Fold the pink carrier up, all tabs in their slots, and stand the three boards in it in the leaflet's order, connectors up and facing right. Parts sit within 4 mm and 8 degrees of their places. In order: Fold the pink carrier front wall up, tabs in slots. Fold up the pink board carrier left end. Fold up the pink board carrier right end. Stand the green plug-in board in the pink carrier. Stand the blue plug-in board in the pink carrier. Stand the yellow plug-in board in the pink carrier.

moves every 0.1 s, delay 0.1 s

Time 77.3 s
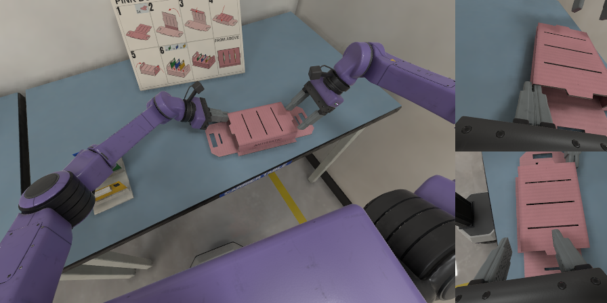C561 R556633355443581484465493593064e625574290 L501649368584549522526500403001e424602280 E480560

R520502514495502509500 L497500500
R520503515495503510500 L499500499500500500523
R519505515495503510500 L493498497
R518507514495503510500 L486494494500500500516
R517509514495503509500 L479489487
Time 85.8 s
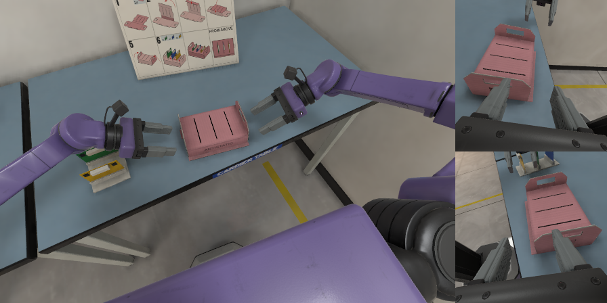C561 R524629349419554478474499596064e619571301 L465629332584549524527501404063e379591247 E480560

hold
hold
hold
hold
hold
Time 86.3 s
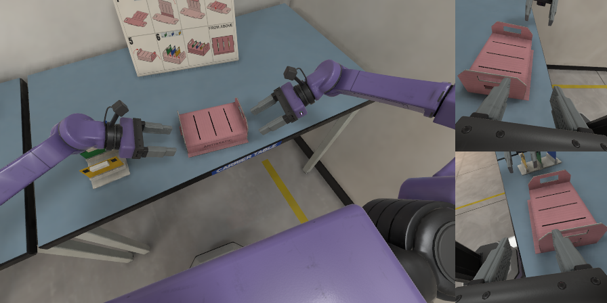C561 R525630348419554478474500596064e620571299 L465630331584549523527500404063e380591246 E480560

hold
hold
hold
hold
R510494505 L492486499500500500494
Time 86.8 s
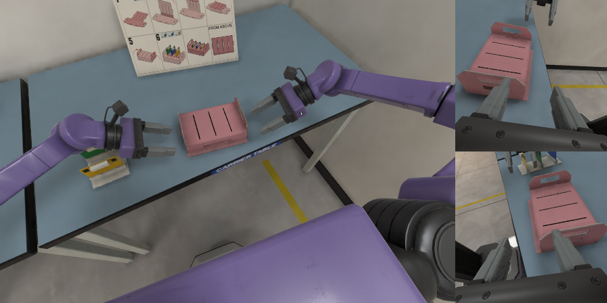C561 R525630348419554478474500596064e620571299 L466630331584549523527500404063e380591246 E480560

R521489512500499499500 L481473499500499501487
R533482521500499498500 L464469499500497501500
R539479525501499498500 L452475498499495502493
R538479527501499498500 L444484497499494503500
R534481526 L440490498499493503494
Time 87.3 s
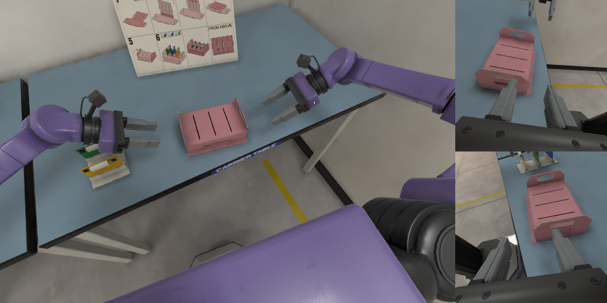C561 R537623355420556478473499596064e621570297 L452620331582551527531500405043e375584237 E480560

R527485522500498498500 L438497498499493503500
R522488518 L438502498498494503500
R513492511 L439507498498494503500
L440510498499494503500
L446513498499494502500
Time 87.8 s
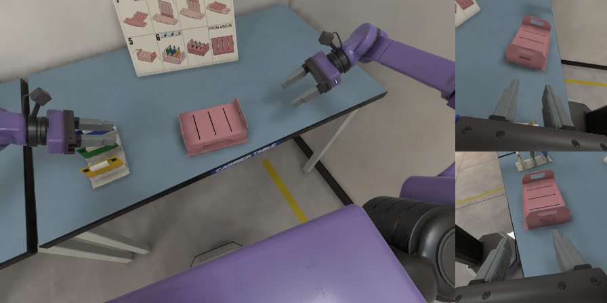C561 R547617363421557476471500596064e620569300 L424619330576555534541500409037e372581228 E480560

L454515498499496502500
L466518498
L477519499500499501500
L488514499
hold
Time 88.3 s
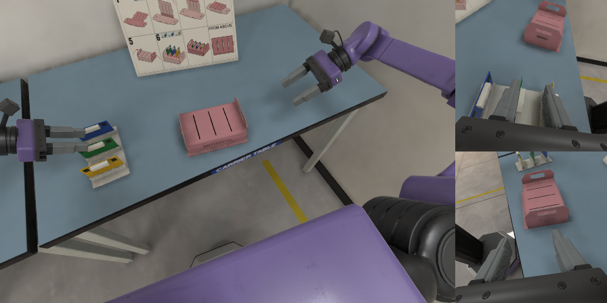C561 R547617364422557476471500596064e620569300 L408626329573557537545500411037e372582226 E480560

hold
hold
L502505503501500501500
L504511506502500501500
L506518508503500502500
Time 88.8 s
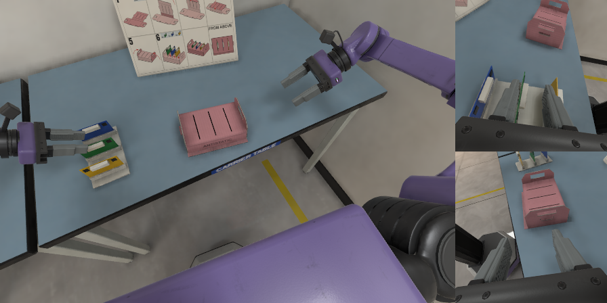C561 R547617364422557476471500596064e620569300 L407629330573557538545502411037e372582227 E480560

L506521509503501502500
L506522508503500502500
L504520506502500501500
L504517503
L502513502
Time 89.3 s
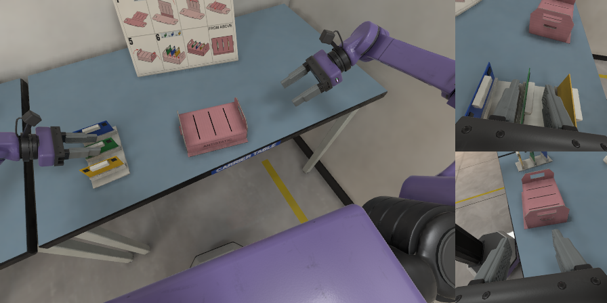C561 R547617363422557476471500596064e620569300 L409638333572557539545506411037e374586230 E480560

L502509501
hold
hold
L499500500500500500462
hold
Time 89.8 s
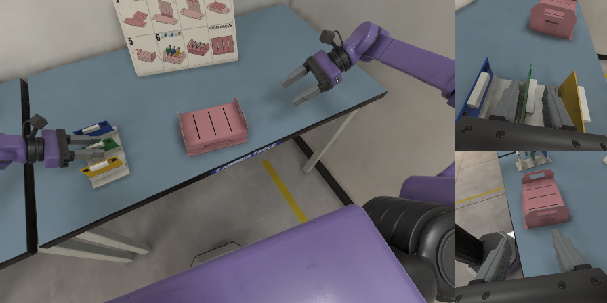C561 R547617363422557476471500596064e620569300 L410641334572557540545506411026e374587231 E480560

hold
L500499500
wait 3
L500494499
L500487499
L501477498
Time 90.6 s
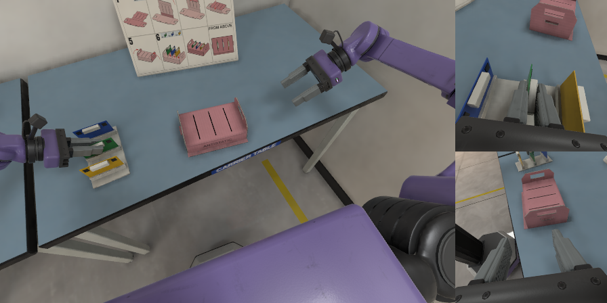C561 R547617363422557476471500596064e620569299 L410639333572557539545505411015e374586230 E480560

L501471498
L503470499
L505470501
L511471503
L517472504500499500500
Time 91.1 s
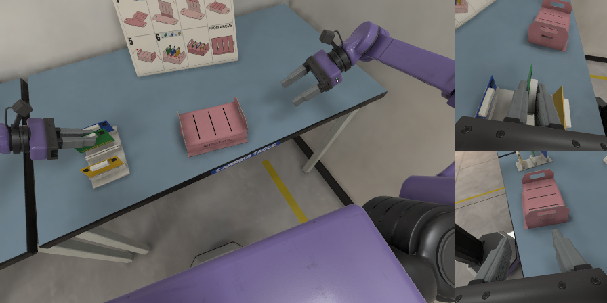C561 R547617363422557476471500596064e620569300 L412626333572557540545506411015e373582229 E480560

L523474505499494500500
L526477507499487500500
L527481509498482500500
L529483510499480500500
L530486510499479499500e499495497
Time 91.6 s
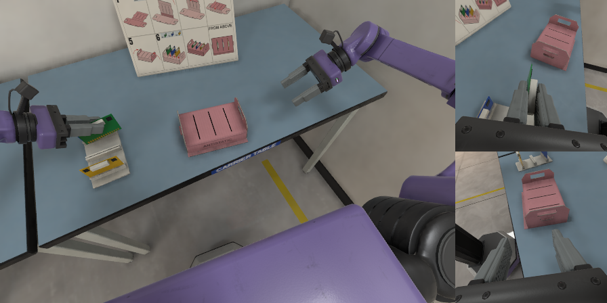C561 R547617364422557476471500596064e620569300 L423616337562559551561504421015e372578227 E480560

L530488509498478499500e500495502
L531490509498478499500e501495508
L531490509498479500500
L532492509498479499500
L531493509498478499500
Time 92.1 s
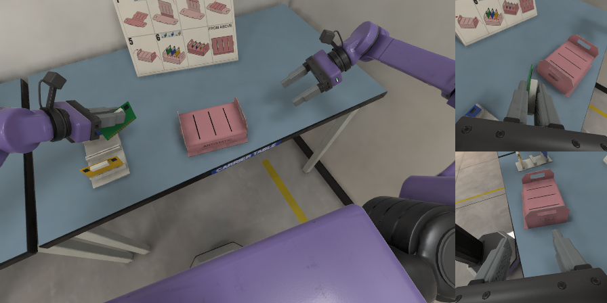C561 R547617364422557476471500596064e620569300 L437612341543560567583502445015e373575231 E480560

L531495509498478499500
L531495510499478500500
L531496509499478500500
L531497509499477500500
L530498508499477500500
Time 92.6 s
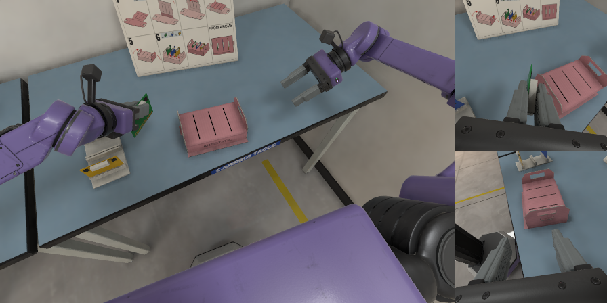C561 R547617363422557476471500596064e620569300 L451610345519562576597500476015e378574248 E480560

L531500508498478500500
L531501508498478500500
L531504507498478500500
L531505506498478500500
L530508505498479500500e547491541
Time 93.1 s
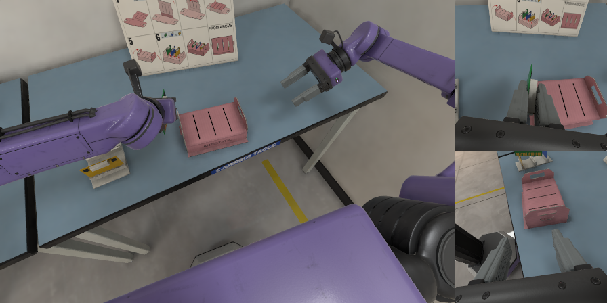C561 R547617363422557476471500596064e620569300 L465611349493564576600500510015e394569270 E480560

L527509505498482500500e545495534
L522512504499486500500
L516512503
L510513501500497500500
L504509500
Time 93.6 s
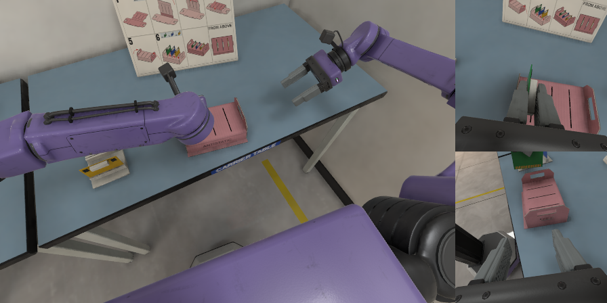C561 R547617363422557476471500596064e619569300 L475616351478566572596500529015e409568281 E480560

L502504500
hold
L500500500
hold
L500500501
L502499507
L505500514
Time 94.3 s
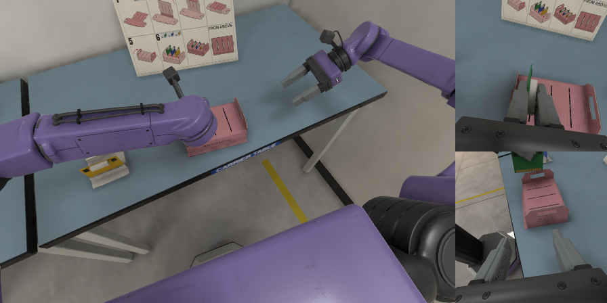C561 R547617363422557476471500596064e620569300 L476617351478566572596500529015e410569281 E480560

L508507519500500499500
L509515519
L506522514
L503524507
L500522502
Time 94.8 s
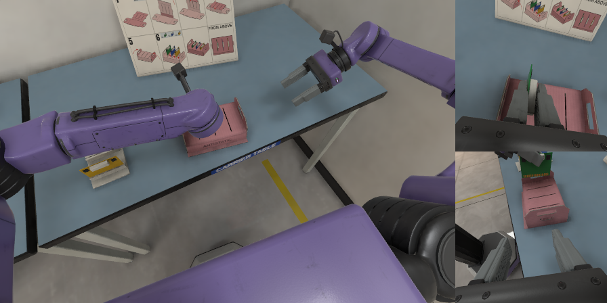C561 R547617363422557476471500596064e619569300 L478622358478566572596499529015e415574283 E480560

L500519500
hold
L500505500
hold
L500500499
